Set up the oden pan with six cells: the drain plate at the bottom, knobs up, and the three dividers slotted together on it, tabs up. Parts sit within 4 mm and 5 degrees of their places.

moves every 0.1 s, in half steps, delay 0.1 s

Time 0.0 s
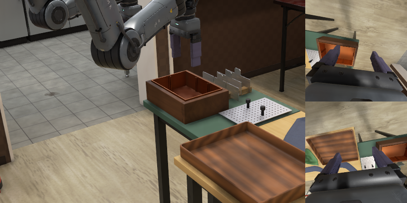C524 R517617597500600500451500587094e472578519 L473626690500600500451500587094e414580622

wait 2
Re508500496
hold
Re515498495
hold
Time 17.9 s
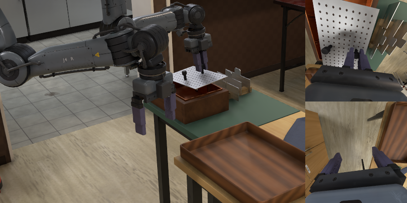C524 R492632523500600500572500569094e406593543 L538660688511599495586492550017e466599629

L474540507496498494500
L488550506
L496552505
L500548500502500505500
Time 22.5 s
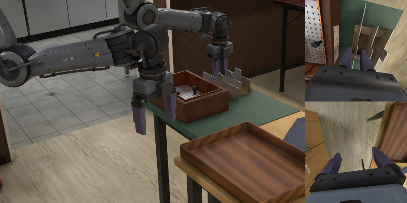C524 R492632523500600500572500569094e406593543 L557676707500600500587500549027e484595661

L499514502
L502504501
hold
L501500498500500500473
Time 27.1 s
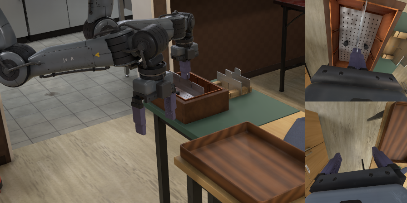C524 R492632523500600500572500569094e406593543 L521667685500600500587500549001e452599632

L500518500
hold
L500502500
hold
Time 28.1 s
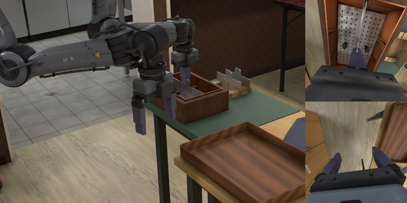C524 R492632523500600500572500569094e406593543 L521672685500600500587500549008e456599629

hold
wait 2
L500486500
L504470502500500500515
L516462512
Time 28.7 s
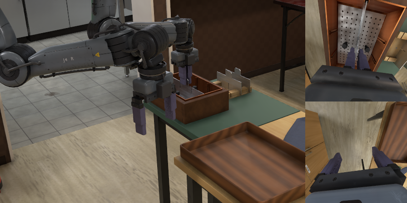C524 R492632523500600500572500569094e406593543 L521671685500600500587500549013e455599630

L537460525
L563478539
L584498552
L590508553
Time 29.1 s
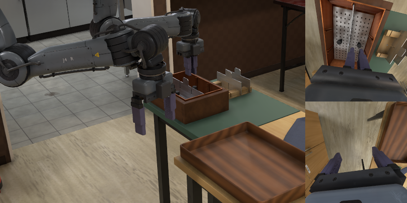C524 R492632523500600500572500569094e406593543 L529664690500600500587500549021e459600639

L589510554
L587510553
L587508553
L584508552
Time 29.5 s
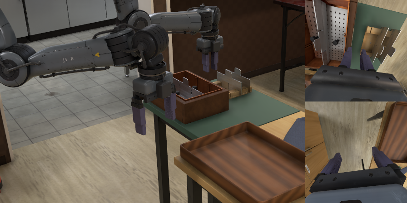C524 R492632523500600500572500569094e406593543 L549666702500600500587500549028e480598649

L574506545e589460541
L553504532
L533502518
L514504509
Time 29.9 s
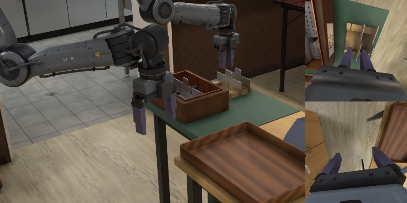C524 R492632523500600500572500569094e406593543 L566667712500600500587500549028e499590658

hold
hold
hold
hold
hold
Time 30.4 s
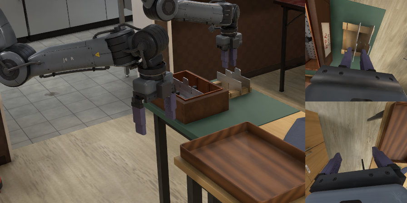C524 R492632523500600500572500569094e406593543 L567668713500600500587500549028e501589659

L500510500
L500522500
L500534500
L500540500
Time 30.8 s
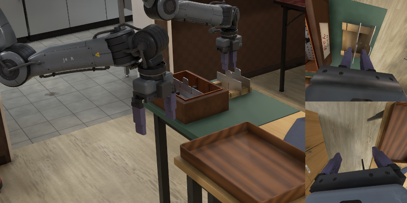C524 R492632523500600500572500569094e406593543 L567671713500600500587500549028e502588659

L500536500
L500526500
hold
L500502500
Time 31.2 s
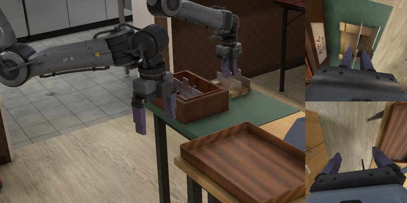C524 R492632523500600500572500569094e406593543 L567678713500600500587500549028e504586661

hold
L500500500500500500472
hold
hold
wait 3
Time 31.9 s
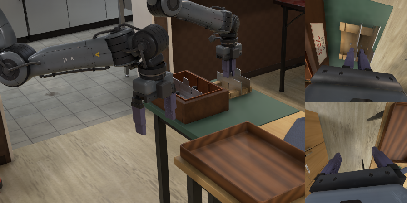C524 R492632523500600500572500569094e406593543 L567678713500600500587500549010e504586661

hold
hold
L500488500
L500470500
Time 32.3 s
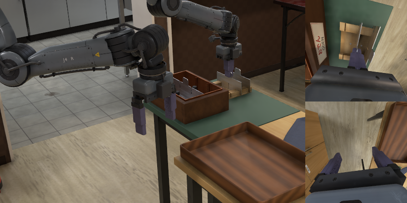C524 R492632523500600500572500569094e406593543 L567678713500600500587500549001e504586661

L500444500
L498424499500496500500
L483416494500484500500
L464422487499468502500
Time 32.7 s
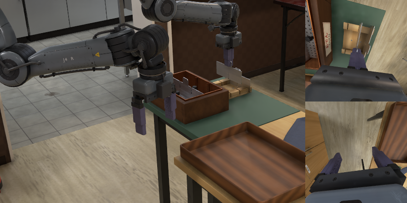C524 R492632523500600500572500569094e406593543 L567664713500600500586499552001e500589659

L442454478499450502500
L425484471500434500500
L418500467500428500500e436524485
L417504469499428502500
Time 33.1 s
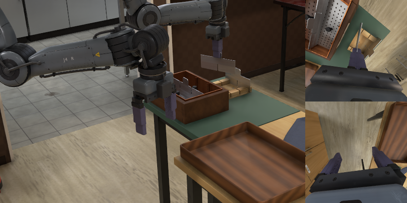C524 R492632523500600500572500569094e406593543 L553655707501600501558499582001e486595656

L421502471497428501500
L418502472499426502500
L416502471499426502500e419508494
L418502472499428502500e417506482
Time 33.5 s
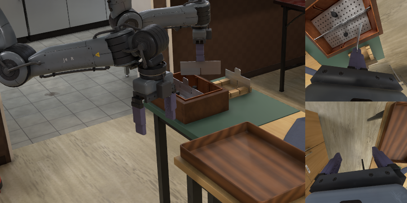C524 R492632523500600500572500569094e406593543 L535655701500600500506500600001e471599655

L423502471499434502500e424502479
L433502474500440500500e434500479
L451500483500456500500e454498480
L469500490499474502500e473498482
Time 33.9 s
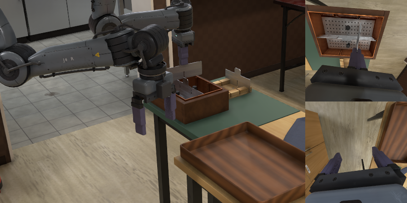C524 R492632523500600500572500569094e406593543 L519655695500600500458500591001e454599650

L487500496499488502500e486500491
L496502498500496500500e496502498
hold
hold
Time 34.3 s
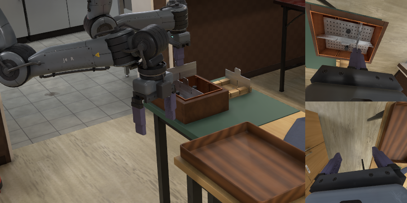C524 R492632523500600500572500569094e406593543 L516656694500600500451500587001e450599648

L502508501
L500516500
L500522500
L500526500
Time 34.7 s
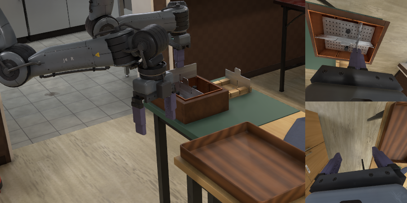C524 R492632523500600500572500569094e406593543 L517658694500600500451500587001e452600646

L500534500
L500540500
L500542500
L500538500
